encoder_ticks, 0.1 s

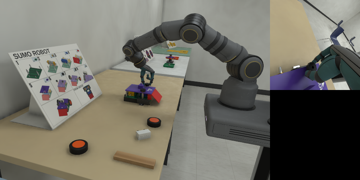R joints -23 54 -44 75 6 86 126, 474 -115 81, 0 0 -100, -80 -60 0, 12, tips 15 22 104, 14 57 105, 6 38 53. Torso joints 498. Base. Camera 263 868 378, 26 -91 -32, -96 -29 5
1792,2661,1549,2907,2112,3024,3483,12,15,22,104,14,57,105,6,38,53,498,0,0,2048

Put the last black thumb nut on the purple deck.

1707,2565,1542,3058,2001,2846,3335,14,16,20,104,13,57,105,6,38,53,498,0,0,2048
